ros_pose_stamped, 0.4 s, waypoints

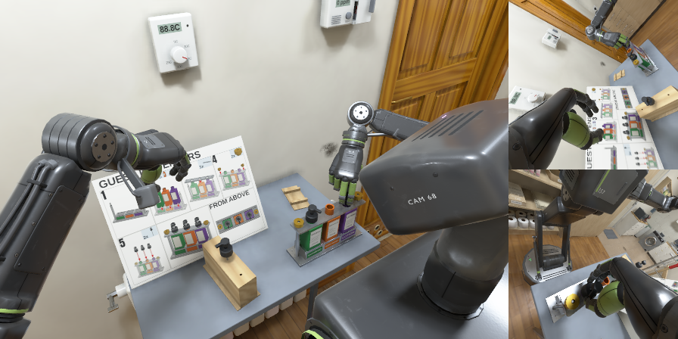R 405 -234 1053, -1 2 -100, -59 81 2, 23, tips 14 28 124, 24 66 125, 6 66 125, -10 40 59, -21 40 54. L 443 223 1268, 43 0 -90, -30 94 -14, 31, tips 15 -24 124, 24 -70 125, 6 -70 125, -10 -40 66, -21 -39 60. Base. Camera -63 295 1625, 73 -37 -58, -48 -87 -4
right_pose: {position: {x: 0.4054, y: -0.2344, z: 1.0525}, orientation: {x: 0.311, y: -0.950, z: -0.008, w: 0.001}}
right_gripper: {position: 0.0235}
right_thumb: {thumb_x: 0.0142, thumb_y: 0.0277, thumb_z: 0.1240}
right_index: {index_x: 0.0239, index_y: 0.0663, index_z: 0.1252}
right_middle: {middle_x: 0.0060, middle_y: 0.0661, middle_z: 0.1246}
right_ring: {ring_x: -0.0098, ring_y: 0.0399, ring_z: 0.0590}
right_little: {little_x: -0.0213, little_y: 0.0398, little_z: 0.0537}
left_pose: {position: {x: 0.4428, y: 0.2232, z: 1.2678}, orientation: {x: -0.164, y: 0.961, z: -0.035, w: 0.218}}
left_gripper: {position: 0.0310}
left_thumb: {thumb_x: 0.0154, thumb_y: -0.0239, thumb_z: 0.1239}
left_index: {index_x: 0.0237, index_y: -0.0703, index_z: 0.1251}
left_middle: {middle_x: 0.0063, middle_y: -0.0696, middle_z: 0.1252}
left_ring: {ring_x: -0.0097, ring_y: -0.0398, ring_z: 0.0664}
left_little: {little_x: -0.0213, little_y: -0.0389, little_z: 0.0596}
base: {forward: 0.0000, left: 0.0000, turn_left: 0.000}

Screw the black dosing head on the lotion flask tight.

right_pose: {position: {x: 0.4037, y: -0.2348, z: 1.0482}, orientation: {x: -0.102, y: -0.995, z: -0.006, w: 0.002}}
right_gripper: {position: 0.0084}
right_thumb: {thumb_x: 0.0167, thumb_y: 0.0524, thumb_z: 0.1161}
right_index: {index_x: 0.0219, index_y: 0.0541, index_z: 0.1221}
right_middle: {middle_x: 0.0053, middle_y: 0.0551, middle_z: 0.1208}
right_ring: {ring_x: -0.0098, ring_y: 0.0409, ring_z: 0.0567}
right_little: {little_x: -0.0212, little_y: 0.0406, little_z: 0.0524}
left_pose: {position: {x: 0.4421, y: 0.2224, z: 1.2683}, orientation: {x: -0.164, y: 0.961, z: -0.034, w: 0.218}}
left_gripper: {position: 0.0315}
left_thumb: {thumb_x: 0.0152, thumb_y: -0.0237, thumb_z: 0.1239}
left_index: {index_x: 0.0231, index_y: -0.0700, index_z: 0.1252}
left_middle: {middle_x: 0.0063, middle_y: -0.0694, middle_z: 0.1251}
left_ring: {ring_x: -0.0097, ring_y: -0.0397, ring_z: 0.0664}
left_little: {little_x: -0.0213, little_y: -0.0398, little_z: 0.0589}
base: {forward: -0.0001, left: 0.0000, turn_left: 0.000}
